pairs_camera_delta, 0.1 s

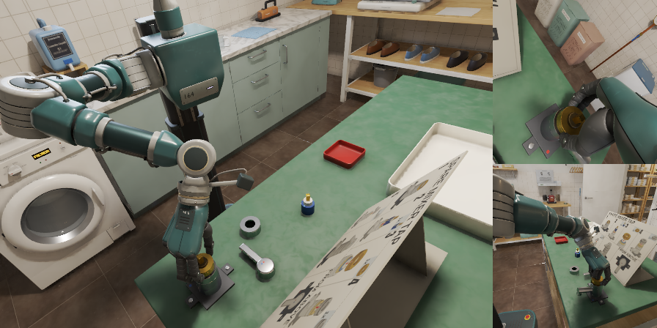R -91 205 592, 12 77 63, -34 62 -71, 40, tips 17 18 124, 24 73 126, 6 74 126, -10 42 56, -22 41 51. Camera 602, -12 -78 -62

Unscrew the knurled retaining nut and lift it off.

position x=+0 y=-2 z=+2 rotation rx=-3.7 ry=-21.6 rz=-17.8 grip=-15 thumb thumb_x=-2 thumb_y=+19 thumb_z=-4 index index_x=-1 index_y=-10 index_z=-2 middle middle_x=+0 middle_y=-11 middle_z=-3 ring ring_x=+0 ring_y=+0 ring_z=+0 little little_x=+0 little_y=+0 little_z=+0
